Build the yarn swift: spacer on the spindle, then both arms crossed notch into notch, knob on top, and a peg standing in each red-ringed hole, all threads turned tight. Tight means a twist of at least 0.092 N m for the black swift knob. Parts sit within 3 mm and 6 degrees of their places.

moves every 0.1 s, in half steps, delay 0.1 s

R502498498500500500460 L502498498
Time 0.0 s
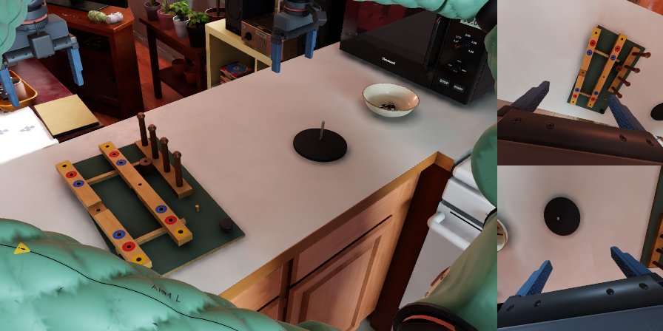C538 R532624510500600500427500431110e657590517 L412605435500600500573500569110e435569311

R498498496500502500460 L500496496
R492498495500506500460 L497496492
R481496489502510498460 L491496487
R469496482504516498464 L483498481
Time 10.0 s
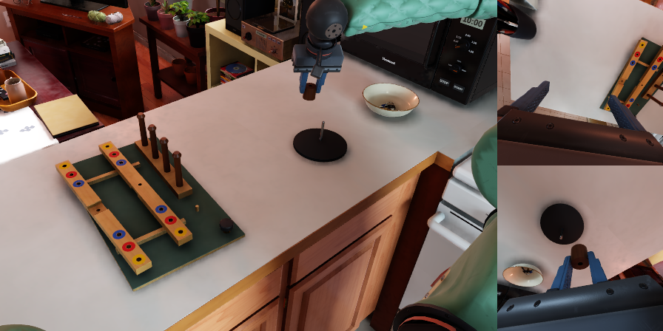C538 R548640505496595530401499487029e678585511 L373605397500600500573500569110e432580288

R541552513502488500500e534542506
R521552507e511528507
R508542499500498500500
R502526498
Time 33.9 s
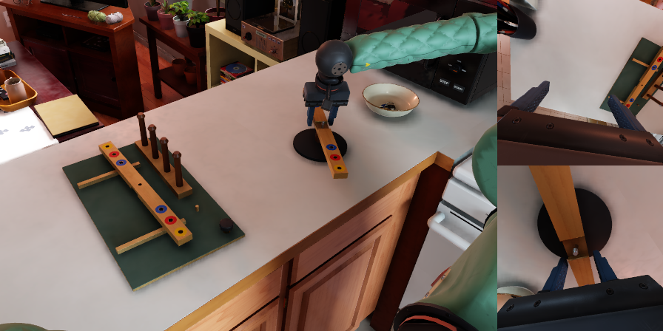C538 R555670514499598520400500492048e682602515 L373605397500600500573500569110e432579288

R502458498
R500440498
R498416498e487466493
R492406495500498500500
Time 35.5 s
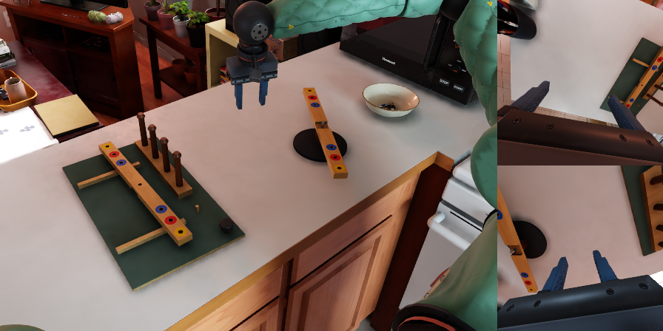C538 R501644490500599511406504467048e622579512 L372605397500600500573500569110e432580288

R404498455494486500500e384510478
R402498453494486500500e382512474
R402500455496486500500
R400500453496486498500
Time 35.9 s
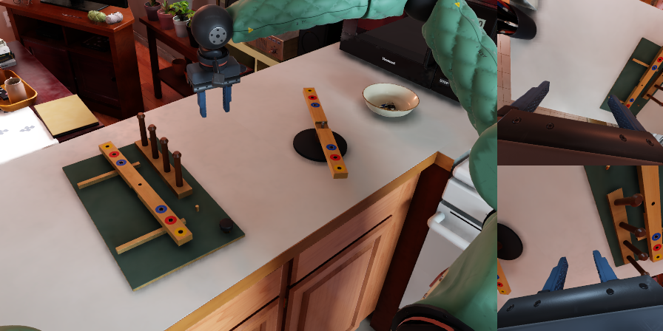C538 R480644481500600507410503457048e601580507 L372605397500600500573500569110e432579288

R400502453496486498500
R402504453494486500500e391526458
R404506455494488502500e392526454
R404508455496488500500
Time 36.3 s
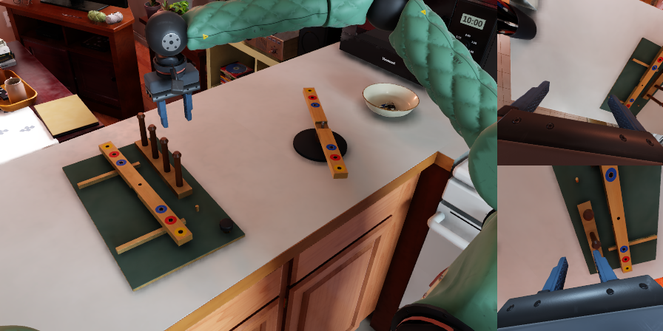C538 R458645471500600503414502448048e580583499 L372605397500600500573500569110e432579288

R404516455496486500500
R411530458496486500500
R438556470496490502500
R469576484e449552482
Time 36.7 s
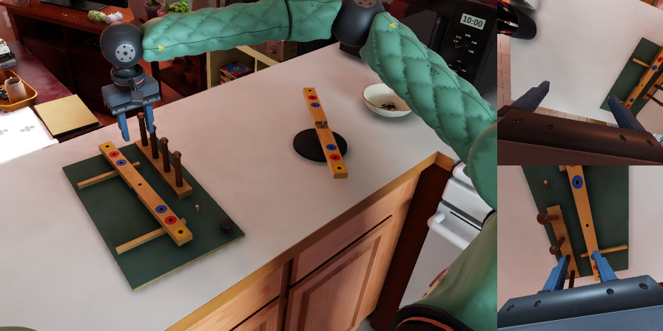C538 R438650462501600500420501441048e562591490 L372605397500600500573500569110e432579288

R492580497
R500566500
R504544500
R504526498
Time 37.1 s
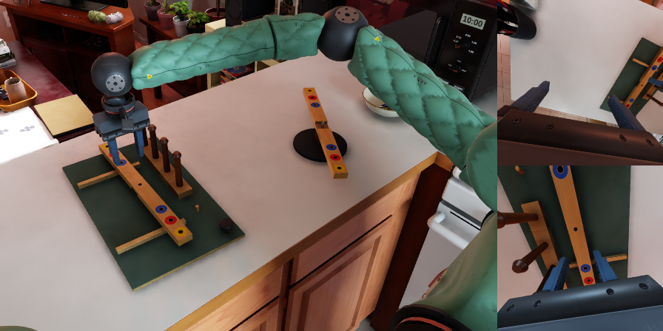C538 R435667461500600500420500440048e559597491 L373605397500600500573500569110e432579288

R502512498
R502502500
hold
hold
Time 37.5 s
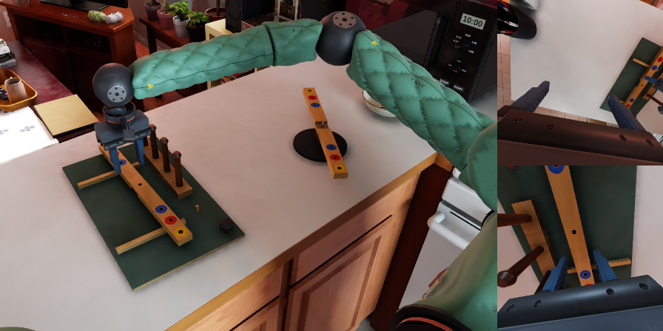C538 R435669461500600500420500440048e559598491 L372605397500600500573500569110e432579288

hold
hold
hold
hold
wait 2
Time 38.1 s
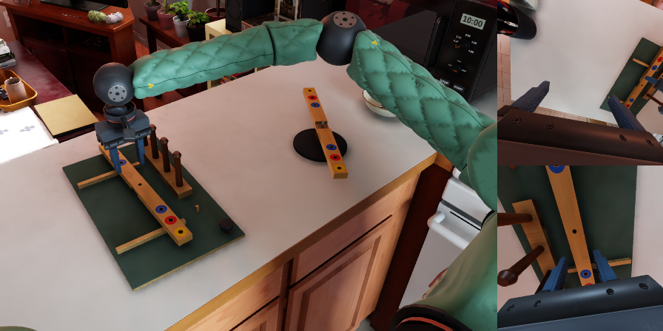C538 R435669461500600500420500440048e559598491 L372605397500600500573500569110e432579288

R504496502
hold
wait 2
R504506500
R504516500
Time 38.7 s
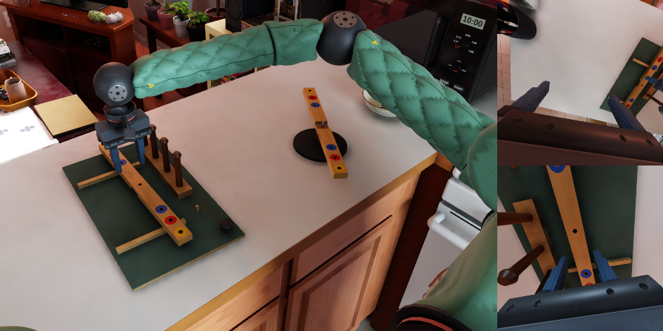C538 R435669461500600500420500440048e559598491 L373605397500600500573500569110e432579288

R504532500500498500500
R502540500
R502538500
R502524500
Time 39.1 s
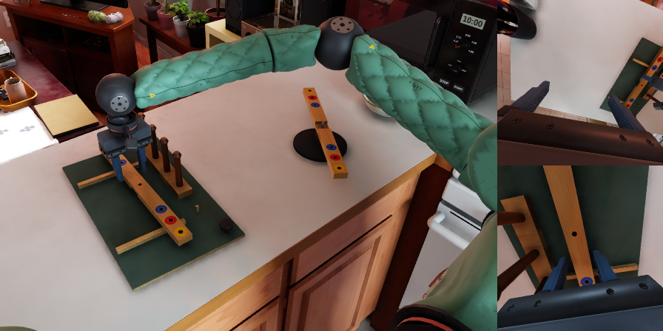C538 R435677461500600500421500439048e558603492 L372605397500600500573500569110e432579288

R504508500
hold
hold
R502496500500500500478
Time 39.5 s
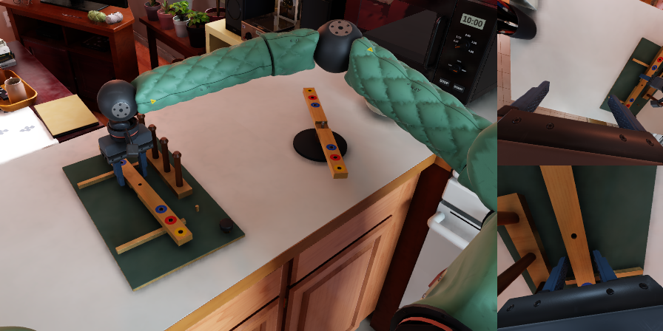C538 R436679461500600500421500439048e558603492 L373605397500600500573500569110e432579288

R502498500
hold
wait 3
R504492500500500500490
R504486500
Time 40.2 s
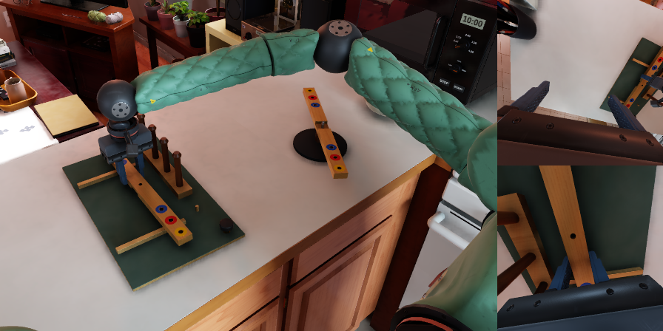C538 R435679461500600500421500439033e558603492 L373605397500600500573500569110e432579288

R504470500
R504456500500502500500
R508434501e493478486
R514418503500504500500
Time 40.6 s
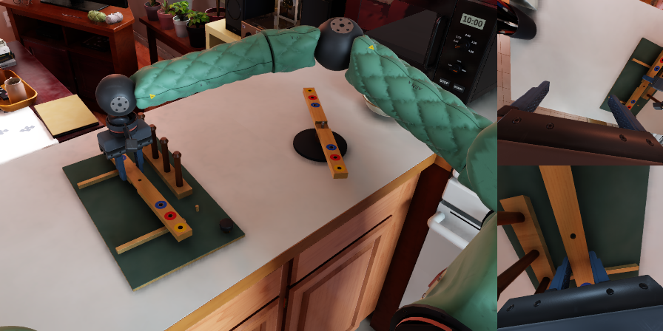C538 R436673461500600500420500440033e559599492 L372605397500600500573500569110e432579288

R525404508500510500500
R535400513500516500500
R549406518500522500500
R564420519500528500500e543460513
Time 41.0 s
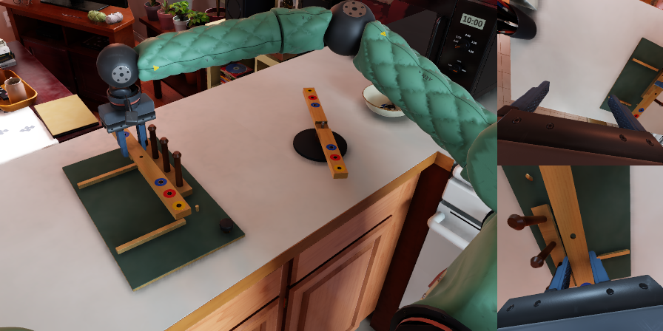C538 R441654463500600500415500447033e567589493 L373605397500600500573500569110e432579288

R574436525498534500500e554464520
R582450528498536500500e560472526
R586470530498538498500e562482528
R584482530500538498500
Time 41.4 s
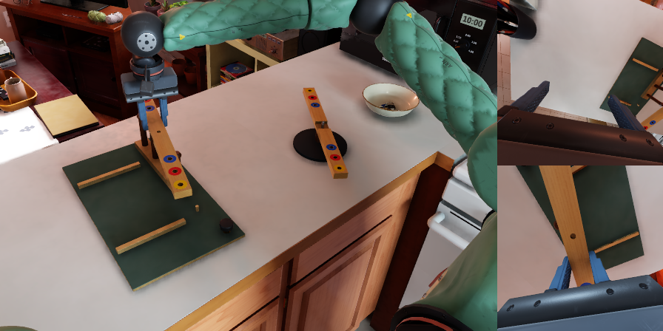C538 R456642468499600500405499469033e583580499 L373605397500600500573500569110e432579288

R586490530500538498500
R584494528500538500500
R584496528498538500500
R584494528498538500500e566494521
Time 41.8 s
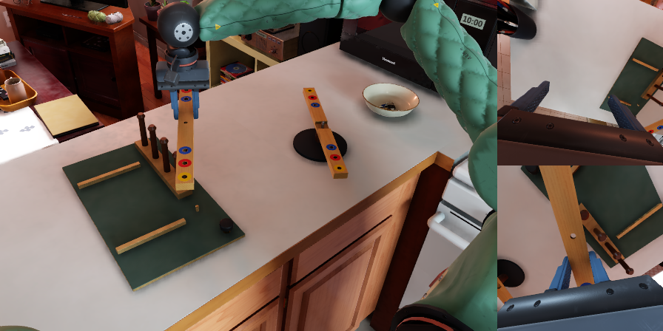C538 R473641474500600500400500497033e600577505 L373605397500600500573500569110e432579288

R586496530500538498500e565492517
R584496528500538498500e565496517
R586496528500538500500e567500517
R584496530500538500500e569500515
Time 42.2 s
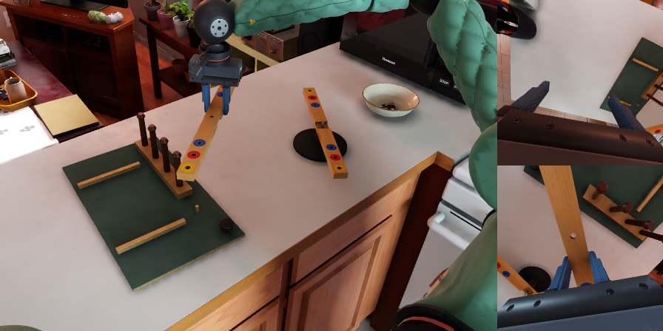C538 R493641481500600500404500528033e617574508 L373605397500600500573500569110e432579288

R586496530500538500500e569502513
R586496530498538500500e567504511
R584496528498538500500e569506511
R586498530500538500500e571508509
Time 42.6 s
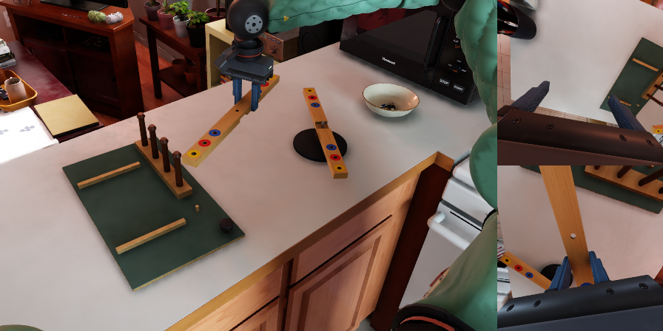C538 R508641487500600500414500551033e635573510 L373605397500600500573500569110e432579288

R586498528500538500500e571510507
R586500530500538500500e571514505
R584500530500538500500e570514503
R584502528500536500500e570516501
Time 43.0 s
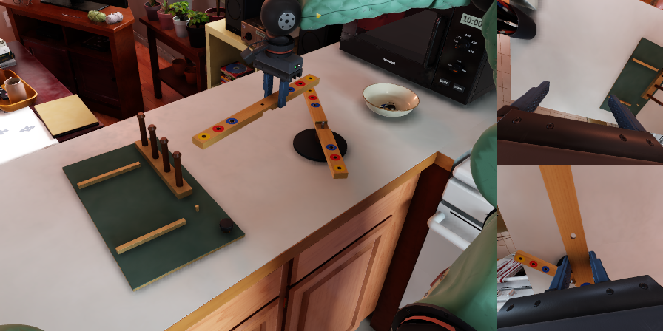C538 R528641493500600500434500575033e653575511 L373605397500600500573500569110e432580288

R584502528498538500500e572520501
R584506528498538500500e570524499
R584510528500538500500e572528499
R586514530500538500500e572532497
